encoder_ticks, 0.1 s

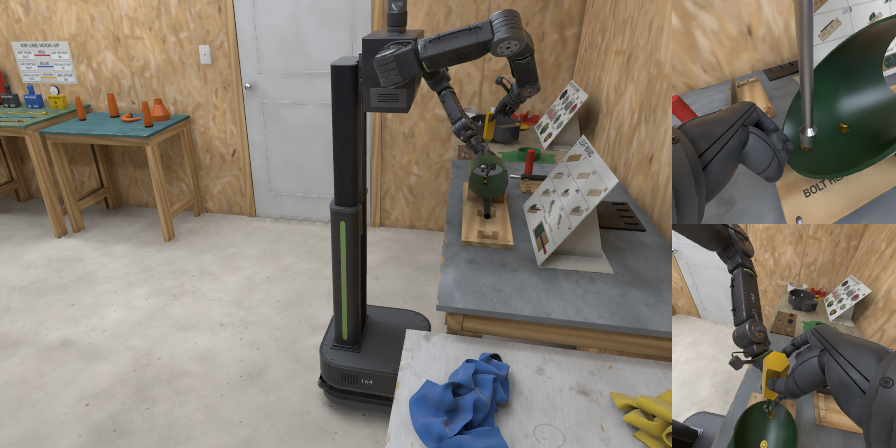R joints 110 4 -130 91 1 34 132, 384 127 1164, -53 10 -85, 18 98 0, 13, tips 15 21 105, 18 57 105, 5 38 52, -9 36 47, -19 36 42. L joints 33 64 -87 117 -9 -29 112, 383 156 947, 1 -50 -86, -100 3 -2, 0, tips 17 -37 68, 14 -40 104, 5 -36 63, -9 -34 55, -19 -32 50. Torso joints 923. Base. Camera 270 -1672 1595, -23 87 -43, 97 24 -3
3302,2093,566,3086,2055,2430,3545,13,15,21,105,18,57,105,5,38,52,-9,36,47,-19,36,42,2427,2772,1063,3376,1941,1723,3327,0,17,-37,68,14,-40,104,5,-36,63,-9,-34,55,-19,-32,50,923,0,0,2048

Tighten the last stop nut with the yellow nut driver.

3295,2085,572,3068,2048,2447,3547,0,19,49,94,17,31,94,5,38,52,-9,36,46,-18,36,42,2426,2771,1063,3375,1940,1723,3327,0,17,-37,68,13,-42,105,5,-36,63,-9,-34,55,-19,-32,50,923,0,0,2048
